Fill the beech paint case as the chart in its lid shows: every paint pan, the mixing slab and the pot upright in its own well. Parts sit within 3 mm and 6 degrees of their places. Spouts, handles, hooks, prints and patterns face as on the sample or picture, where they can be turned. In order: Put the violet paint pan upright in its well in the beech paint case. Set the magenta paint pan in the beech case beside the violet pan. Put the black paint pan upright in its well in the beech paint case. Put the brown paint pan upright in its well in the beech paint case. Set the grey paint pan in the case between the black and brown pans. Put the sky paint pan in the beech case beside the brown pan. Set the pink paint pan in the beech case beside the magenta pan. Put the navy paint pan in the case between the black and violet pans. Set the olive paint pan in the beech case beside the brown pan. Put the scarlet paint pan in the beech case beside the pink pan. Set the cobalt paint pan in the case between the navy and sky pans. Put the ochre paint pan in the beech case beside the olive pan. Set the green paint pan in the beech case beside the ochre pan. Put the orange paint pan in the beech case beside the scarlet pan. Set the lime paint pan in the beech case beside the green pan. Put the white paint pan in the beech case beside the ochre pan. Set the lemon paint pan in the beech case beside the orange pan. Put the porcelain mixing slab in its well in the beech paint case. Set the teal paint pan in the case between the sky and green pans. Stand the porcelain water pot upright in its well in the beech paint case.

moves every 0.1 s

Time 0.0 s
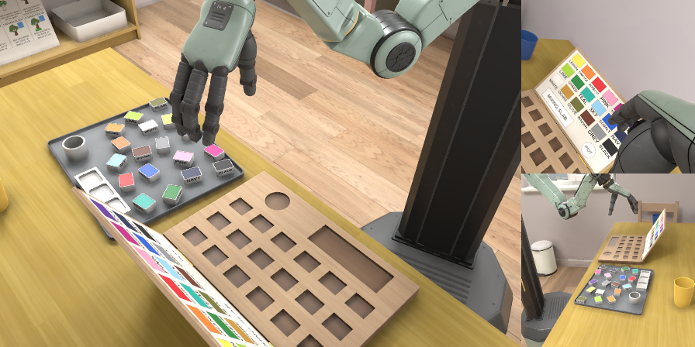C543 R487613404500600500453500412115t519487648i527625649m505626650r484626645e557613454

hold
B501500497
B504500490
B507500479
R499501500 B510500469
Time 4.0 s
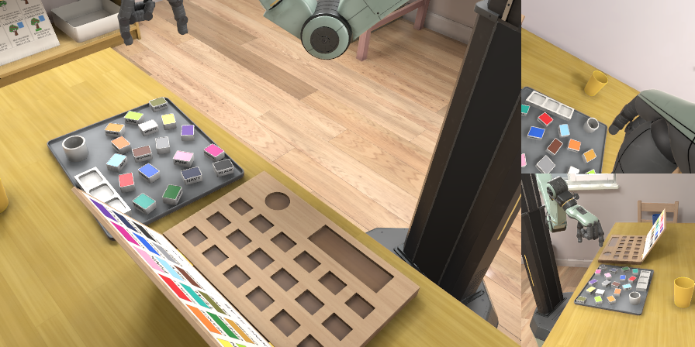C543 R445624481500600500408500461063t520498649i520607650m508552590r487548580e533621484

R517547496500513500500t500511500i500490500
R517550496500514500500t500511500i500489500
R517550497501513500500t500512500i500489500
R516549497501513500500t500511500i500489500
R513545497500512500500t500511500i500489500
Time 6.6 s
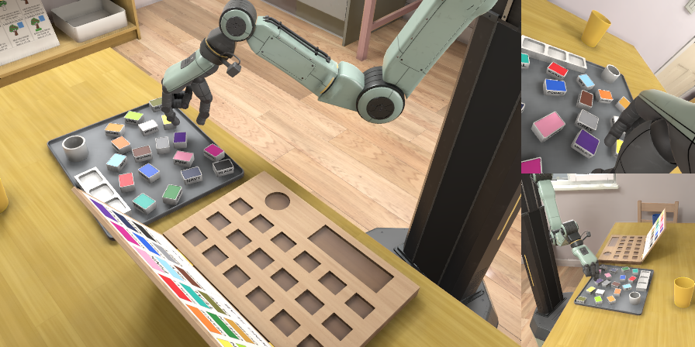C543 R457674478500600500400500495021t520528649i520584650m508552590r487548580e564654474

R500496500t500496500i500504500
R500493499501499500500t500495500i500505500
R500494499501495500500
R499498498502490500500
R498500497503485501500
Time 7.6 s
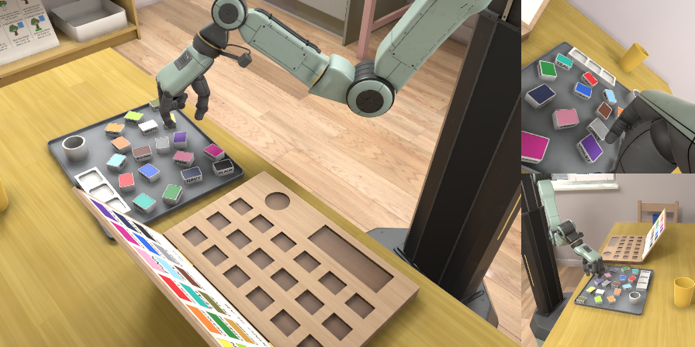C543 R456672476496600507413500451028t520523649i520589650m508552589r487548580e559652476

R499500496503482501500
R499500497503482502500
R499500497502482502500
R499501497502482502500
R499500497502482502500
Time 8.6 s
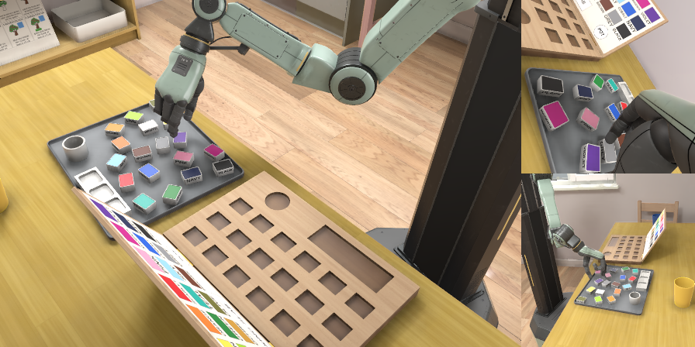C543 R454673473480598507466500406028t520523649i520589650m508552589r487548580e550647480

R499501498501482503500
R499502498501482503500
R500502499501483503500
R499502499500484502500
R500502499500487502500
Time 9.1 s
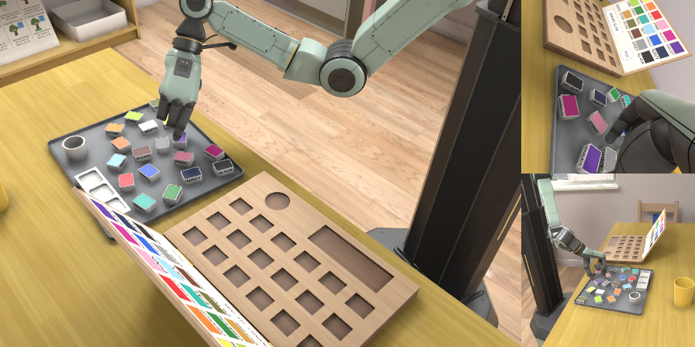C543 R453674471474596501498500400028t520523649i520589650m508552589r487548580e544643482

R500501500500491502500
R500501500500495501500
R500501500500498500500
hold
hold
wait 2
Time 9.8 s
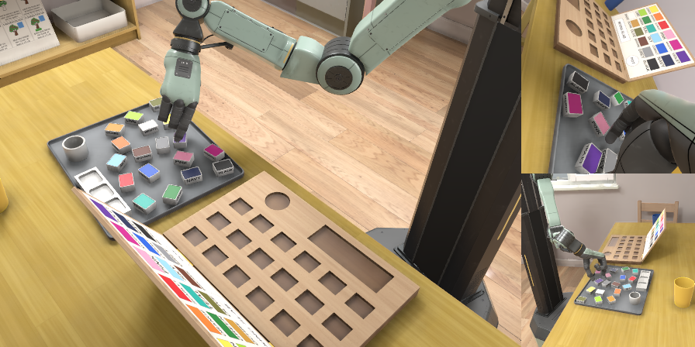C543 R453674472472596499505500400028t520523649i520589650m508552589r487548580e543642483

R500502500
R500504500
R500505499500499500500
R500505499
R500504500
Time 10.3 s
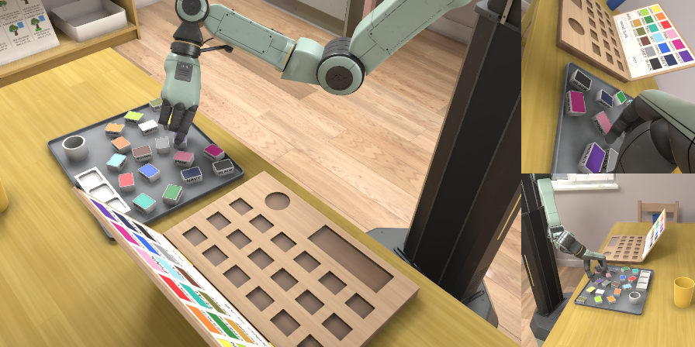C543 R453676471472596499506500400028t520523649i520589650m508552589r487548580e543642483

R501504500
R501505500
R500505500
R500505500
R500506500
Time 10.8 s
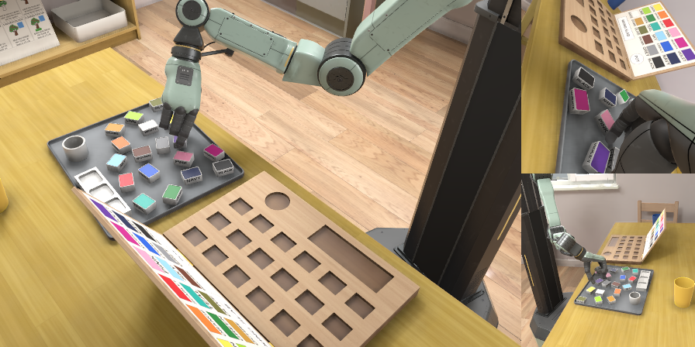C543 R453679471472596499506500400028t520523649i520589650m508552589r487548580e543642482

R500506500
R500504500
R500503500
R500503500
R500503500
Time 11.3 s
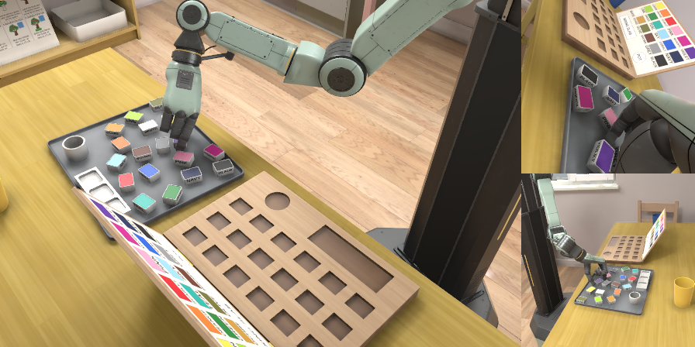C543 R453681471472596499506500400028t520523649i520589650m508552589r487548580e544643482

R500502500
R500502500
hold
R501502500
Ri499500500
R500503500
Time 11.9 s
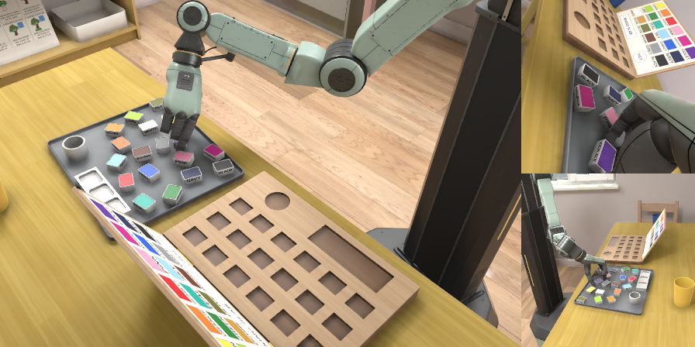C543 R453682471472596499506500400028t520523649i520589650m508552589r487548580e544643482

R500504500i500501500
R500500500
hold
hold
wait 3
R499497500
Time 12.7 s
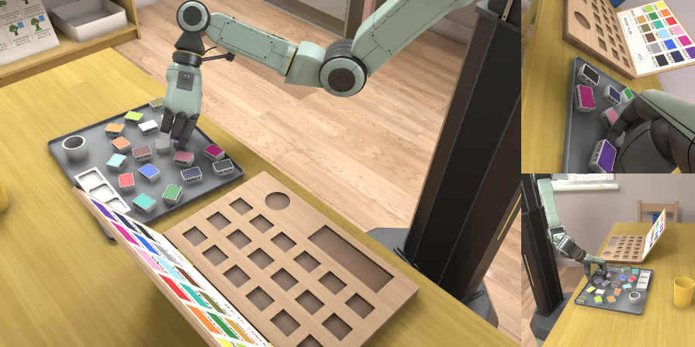C543 R453682471472596499506500400029t520523649i520590650m508552589r487548580e544643482

R499494501t500501500i500499500
Rt500505500i500495500
Ri501492500
Ri500496500
Rt499503500i500496500
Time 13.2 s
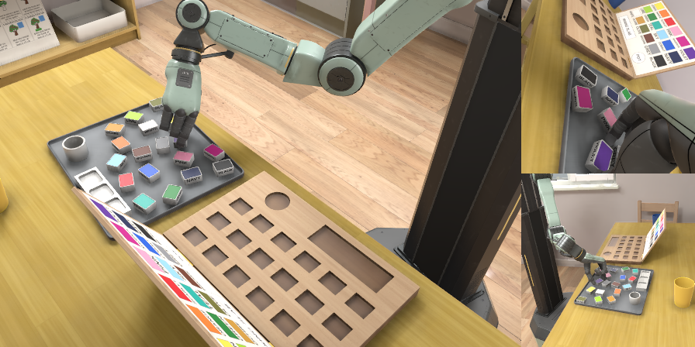C543 R453680472472596499506500400022t520527649i520584650m508552589r487548580e544642483

Rt500499500i500499500
Rt500503499i500495499m500500499r500500498
Rt501505499i501494499m500500496r500500496
R500499500t501507499i501494499
R500495499m500500496r500500496
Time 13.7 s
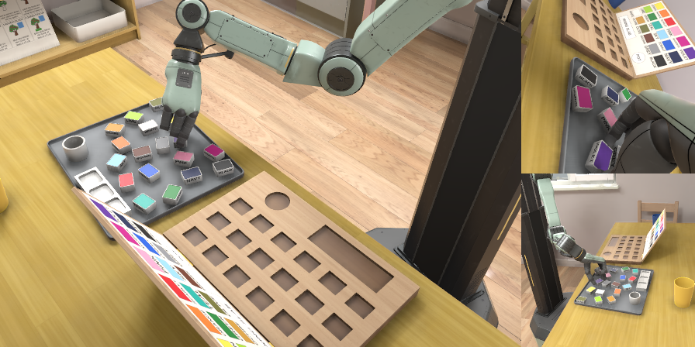C543 R453680472472596499506500400020t520528648i520582650m508552586r487548576e544642483

R500489498499499500500i500495499m500500496r500500497
R502482491500496500500m500500496r500500497
R504478482500493499500m500500496r500500497
R506479468500491499500
R508483458500490500500m500500497r500501498
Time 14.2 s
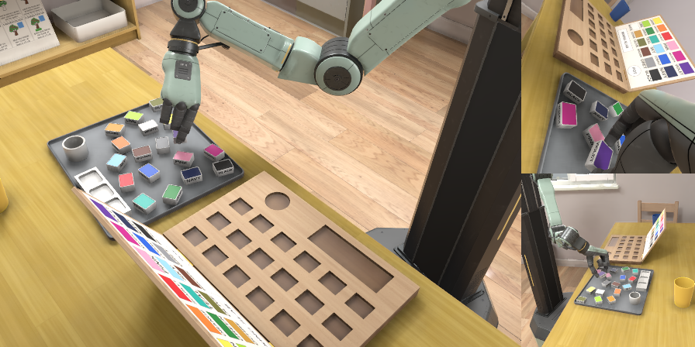C543 R455671463473596496515500401020t520528648i520583650m508552581r487548572e541641480

R510490452500488500500
R511496450500488500500m500501498r500501498
R511498450499488500500
R511499450499488499500r499502499
R511500449499488499500
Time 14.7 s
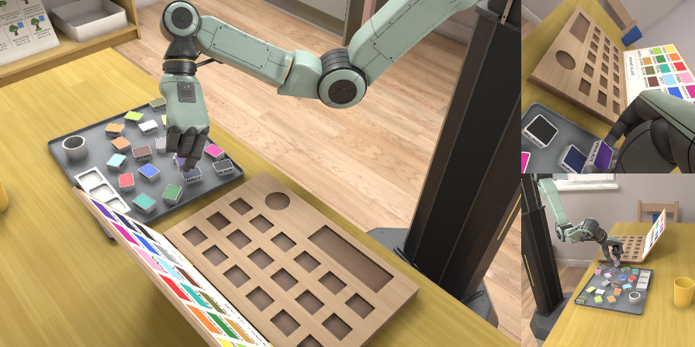C543 R461668436475596490537500407021t520528648i520583650m508553578r487550570e540641468

R510501450499488500500
R510501450500488500500
R511502450500488500500
R510503453499489500500
R509504458499490500500
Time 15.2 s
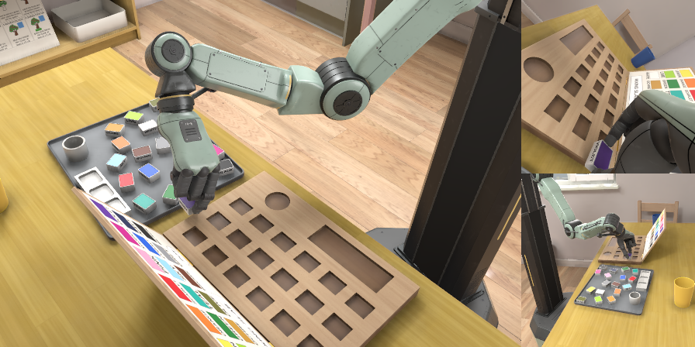C543 R467669408478596485557500418021t520528648i520583650m508553578r486551570e538639455

R507506467499492500500
R505508478499495500500
R502507490499497500500
R500504498
R500502500
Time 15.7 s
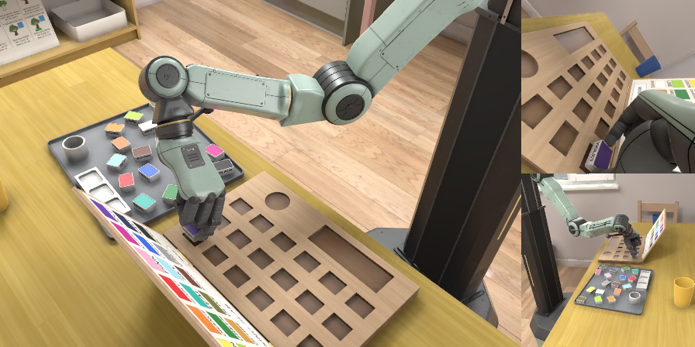C543 R469673398479596482564500423021t520528648i520583650m508553578r486551570e538637450

hold
R500500500
hold
hold
R500502501
R500505501
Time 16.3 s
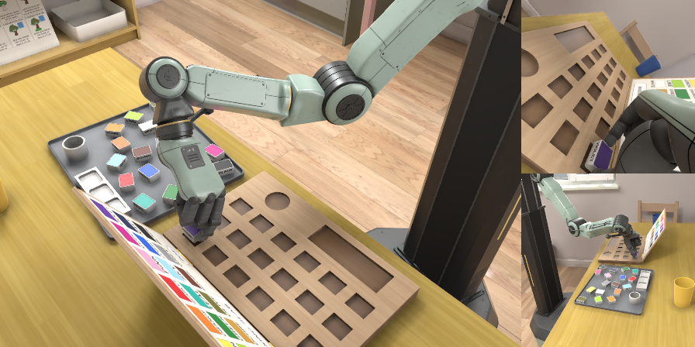C543 R469673398479596482564499423021t520528648i520583650m508553578r486551570e538637451

R500506500
R500505500
R500506500
R500507500
hold
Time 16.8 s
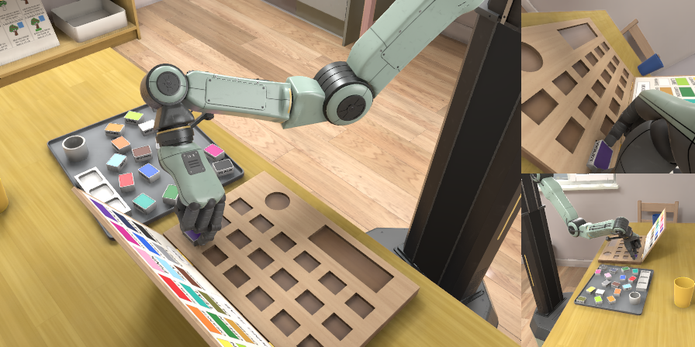C543 R469677398479596482564499423020t520528648i520583650m508553578r486551570e538638451

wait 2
R500501500
R500500500t500504499i501495499
Rt500501500i500498500
Rt500499500i500501500
hold
Rt500499500i500501500
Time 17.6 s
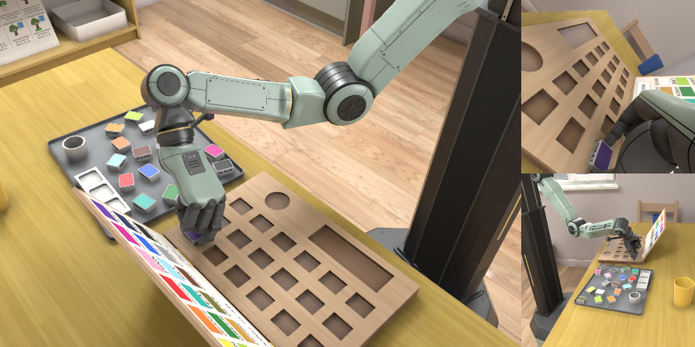C543 R469677398479596482564499423022t519527648i520584650m508553578r486551570e538638451

Rt500499500i500501500
Rt500496500i500503500
Rt500496500i500504500
Ri500503500
Ri500501500
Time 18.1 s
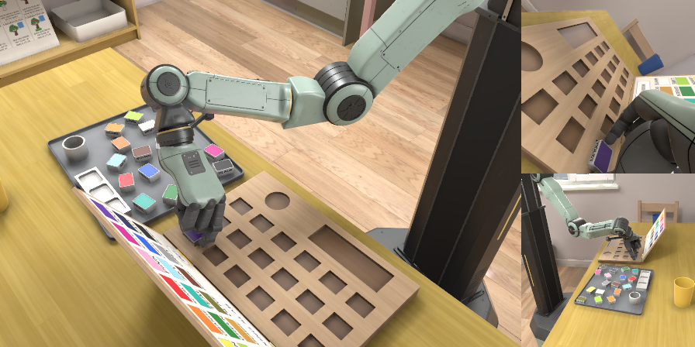C543 R469677398479596482564499423028t519524648i520588650m508553578r486551570e538638451

hold
R500497500
R500493501501501500500
R501489505501505500500t500501500m500499504r500499504
R501487509501510499500t500502500i500499500m500499512r501497510
R502488516501514498500t500501500
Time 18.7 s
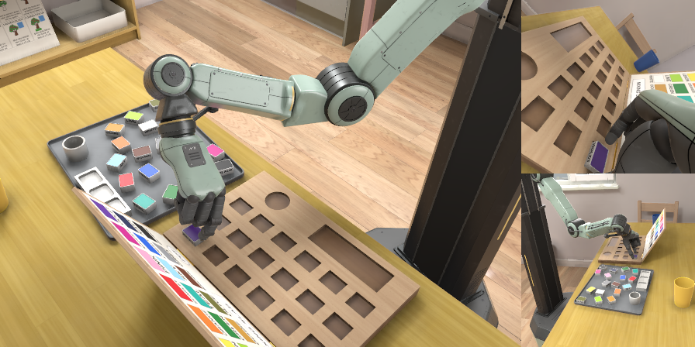C543 R469673400478596485558500418027t519524648i520588650m508552582r486550574e540639452

R502490521501516497500t500504500i500496500m500500506r500499505
R502493524501516497500t500501500i500499500m500501502r500500502
R501494525502517497500t500499500
R501496526502517496500t500503500i500496500m499500500r500500499
R501497526501517497500t500500501i500499500m499500500r500500501
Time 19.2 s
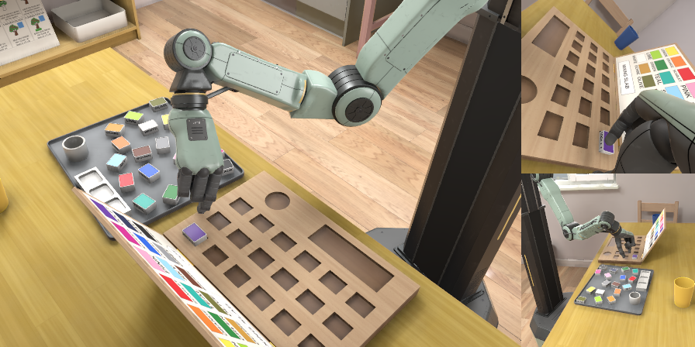C543 R470668413481598494529500404025t519525648i520586650m508553589r487548579e545644458

R502499526501517497500t500501500i500499500r500500501
R502499526501517497500t500501500r500500501
R502500526500517497500
R501500526500517496500
R501501526500517496500
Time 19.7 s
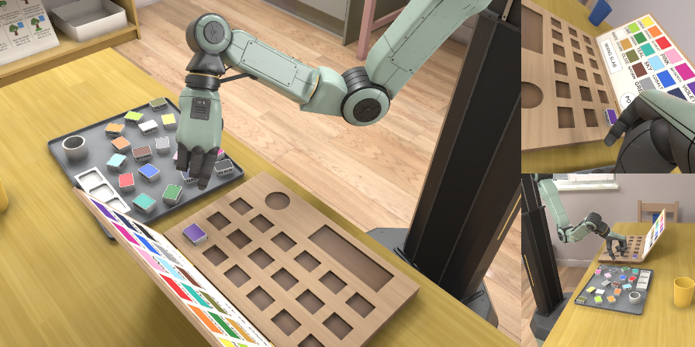C543 R471668428486599500496500400022t520528649i520585650m507552589r487548580e552649464

R501501526500517497500
R502501527500517497500
R502501527500517497500
R501502527499517497500
R501502526499517497500
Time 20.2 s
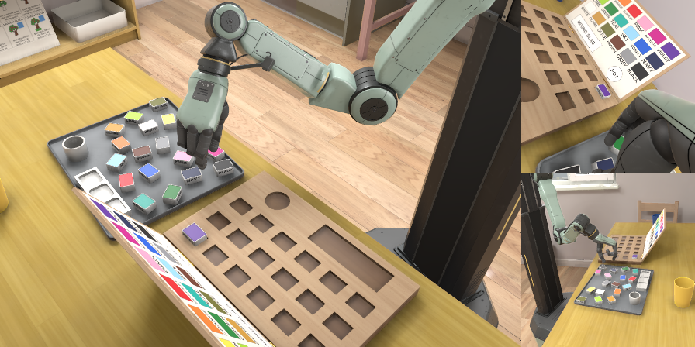C543 R472669443493600502464499407022t520528649i520585650m507552589r487548580e558652470

R502503526499516497500
R502505526499516497500
R501505525499516497500
R501506522499515498500
R501507517499512499500
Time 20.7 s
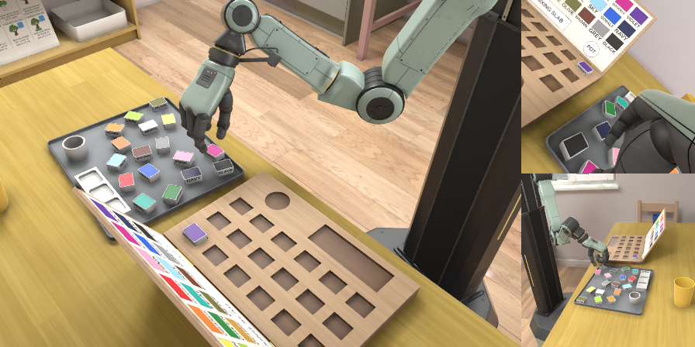C543 R473671457499600500437500422022t520528649i520585650m507552589r487548580e564654473

R501507512500509499500
R500505506500505499500
R499503501
hold
hold
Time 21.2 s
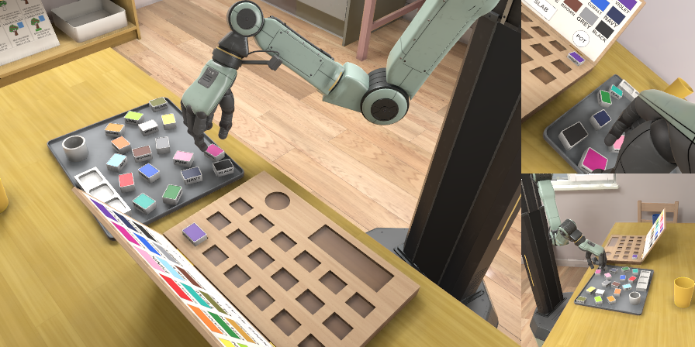C543 R473674460500600500431500428022t520528649i520585650m507552589r487548580e566655474

hold
R501506500
R501512501
R501513501
R501511500
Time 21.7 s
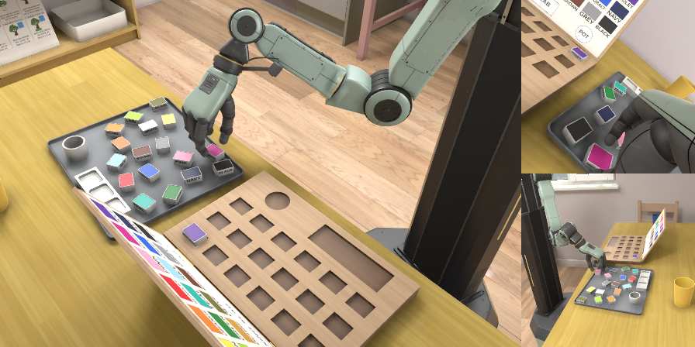C543 R473678460500600500431500428022t520528649i520585650m507552589r487548580e568656473

R501508500
R500505500
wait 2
Rt500501500i500498500
Rt500504500i500495500
hold
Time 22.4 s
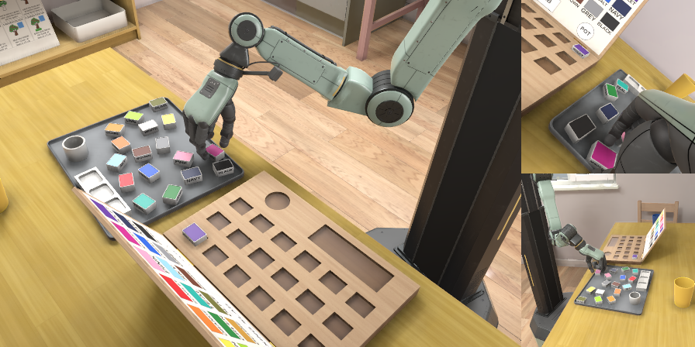C543 R473680460500600500431500428020t520529649i520583650m507552589r487548580e569656473

Rt500504500i500495500
Rt500504500i501495500
Rt500504500i501495500
Rt499500500i500499500
Rt500502499i500496499r500500499
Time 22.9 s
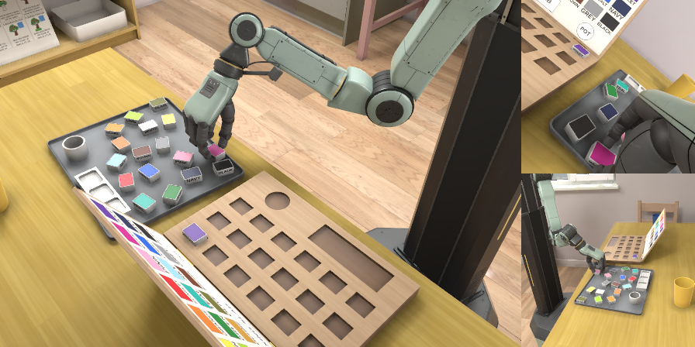C543 R473680460500600500431500428014t520533649i521579651m507552589r487548580e569656473

R500499500t500505499i500493498m501500496r500500496
R500495500
R500490498t501506499i501493498r500500496
R501483491500501500500m500500496r500500497
R502478482i501494499r500500497
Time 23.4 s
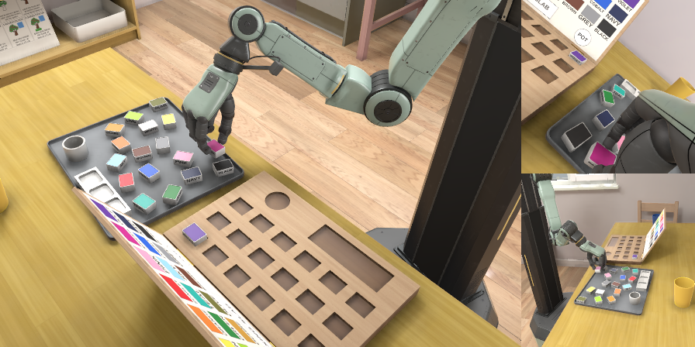C543 R474675458500600500430500428013t520533649i521577650m508553584r487548575e568656473

R502479468500502500500t500507498m500500496r500500497
R503483457m500500496r500501497
R504490451500502499500
R504495450500503500500
R503498449t501506499m500501498r500501498
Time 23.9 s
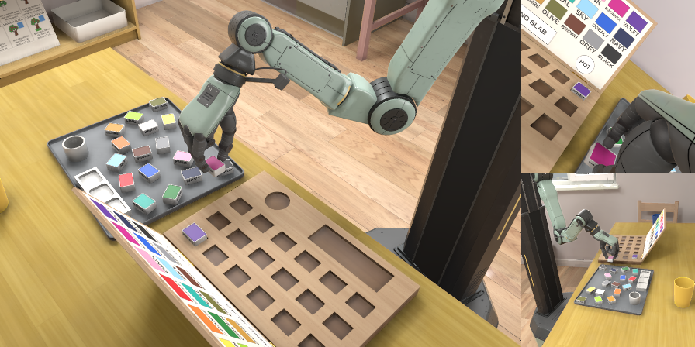C543 R475668433500600501427501431013t519533648i521578650m508553579r487549571e567655466

R503499449499502500500
R504500449499502500500
R504501449499502500500
R504502449500502500500
R503502450500502501500
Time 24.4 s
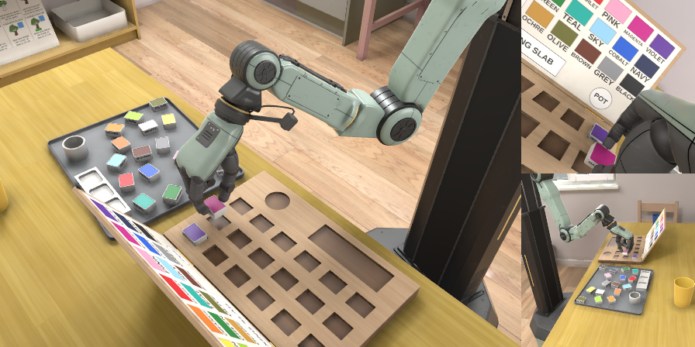C543 R478669405501600501425501434013t520533648i521578650m508554578r487550570e566654456

R503503453499502501500
R503505457499502500500
R503508467
R502509479499501501500
R501507490
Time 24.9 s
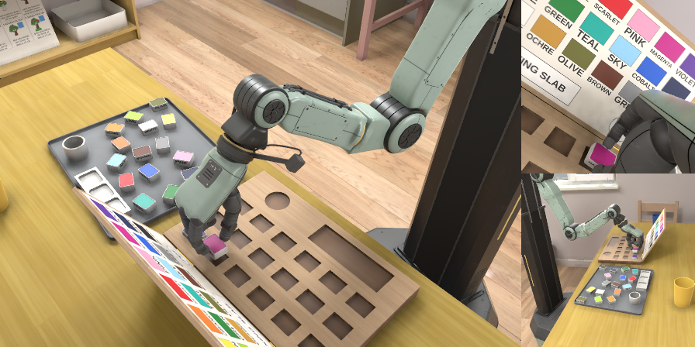C543 R479672387500600500423500436013t520533648i521578650m508554578r487550570e566653448

R500505497
R500502501
hold
hold
hold
R499502500500496500500
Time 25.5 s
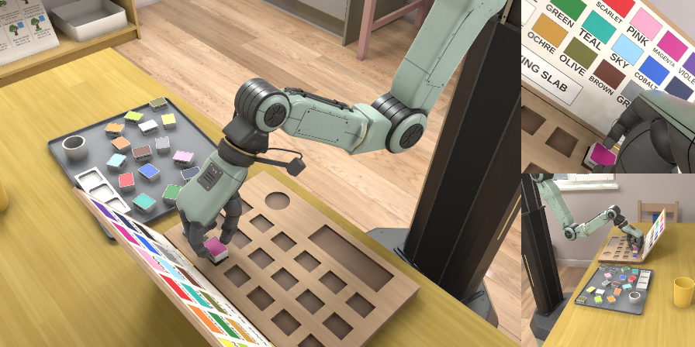C543 R479673387500600500423500436013t520533648i521578650m508554578r487550570e567653448

R499504499500492500500
R499504499500494500500
R500504500
R500505500
R501506500
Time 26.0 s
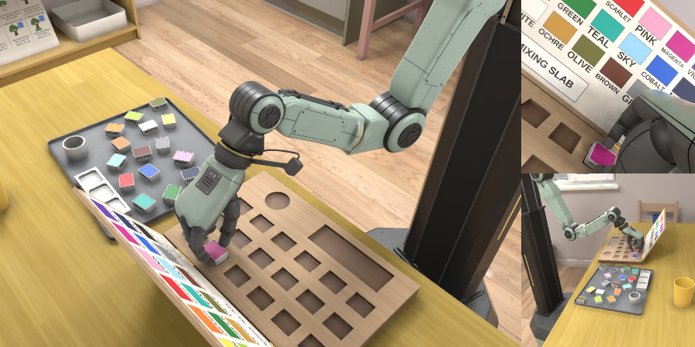C543 R479676386500600500428500431013t520533648i521577650m508554578r487550570e566653449

R500505500
R500502500
hold
hold
Rt501505499i500496499
Rt500502500i500499500
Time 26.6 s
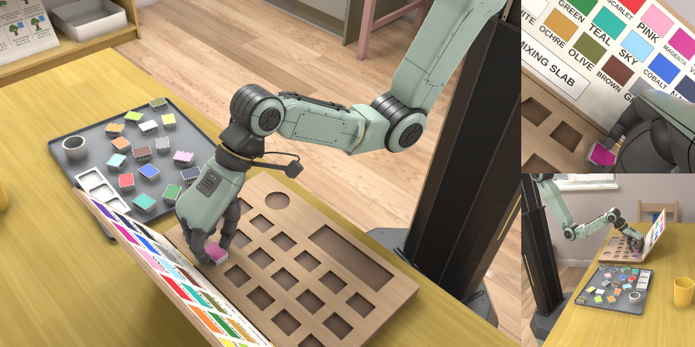C543 R479677386500600500428500431013t520533649i521577650m508554578r487550570e567653449

Rt500499500i500501500
hold
Rt500499500i500501500
Rt500499500i500501500
Rt500497500i499504500
Rt500495500i499506500
Rt500496500i499506500
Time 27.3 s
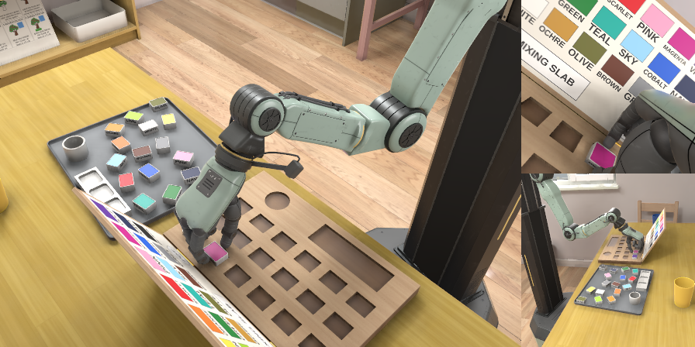C543 R479677386500600500428500431019t519529649i520581650m508554578r487550570e567653449

Rt500499500i499505500
R500500500i500503500
R500496500
R500492500500502500500
R499489503500506499500i500499500m500499504r500499504
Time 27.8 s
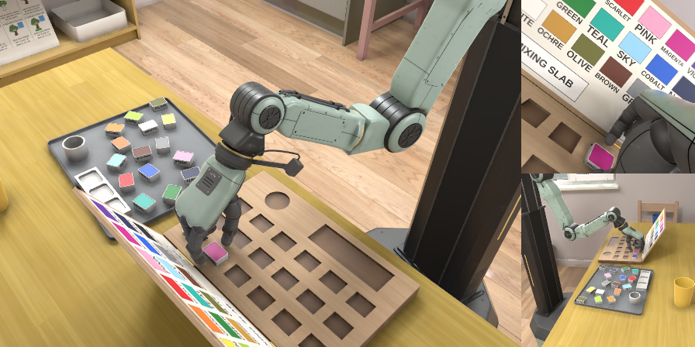C543 R479675387500600500427500432023t519528649i520586650m508554578r487550570e566653449

R500489507499510499500m500500507r500499506
R500490513498514499500m500499509r500499507
R501491517498516499500m499500507r500499506
R500492519498518498500m499500503
R500494520498518498500m500500503r500500503
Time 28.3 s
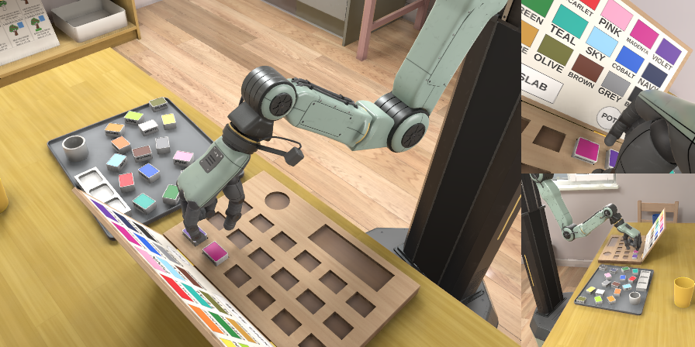C543 R479670394502600496411500454022t519528649i520585650m508553587r487548578e568654450

R500497521498518499500m500500502
R500497521498518499500r500500501
R501497521498518499500
R501498521499518499500
R501499521499518500500
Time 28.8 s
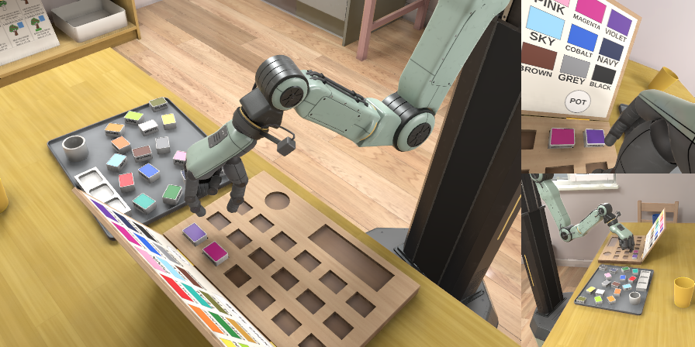C543 R479668405501600491401500487022t519528649i520585650m508552589r487548580e573656453

R500500521498518500500
R501500521498518500500
R501500521498518500500
R501500521498518500500
R501501521498518501500
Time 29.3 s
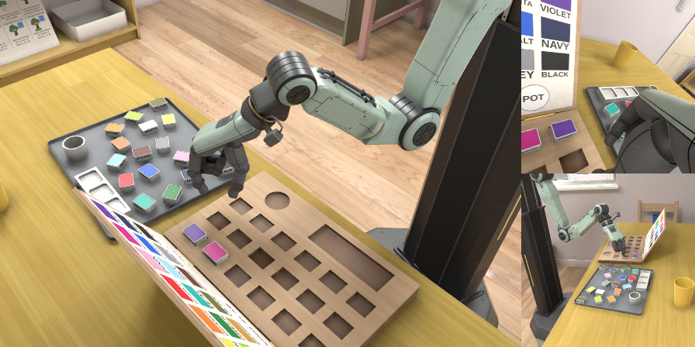C543 R479668417497599486402500522022t519528649i520585650m508552589r487548580e576658455

R501501521498518501500
R501501521498518501500
R501501521498518501500
R501501520498518501500
R501502520499518501500
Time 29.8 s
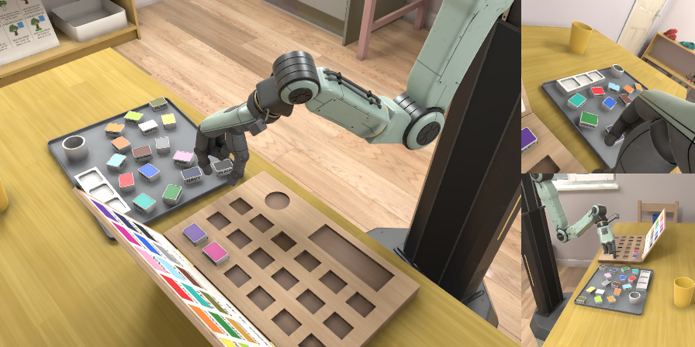C543 R479668428490598483416500554022t519528649i520585650m508552589r487548580e579658457

R501502521499518501500
R502503520499518501500
R501503520499518502500
R501504520499518502500
R501504519499518502500
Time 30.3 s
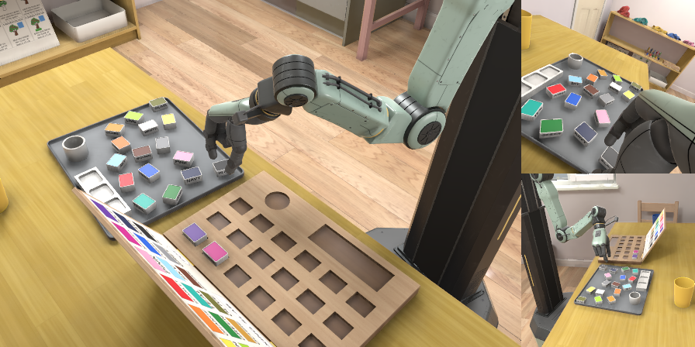C543 R480670440481597486439500579022t519528649i520585650m508552589r487548580e580659458

R501505518499517502500
R501506516499516502500
R501506512499513501500
R501505508500509501500
R500504504500505500500
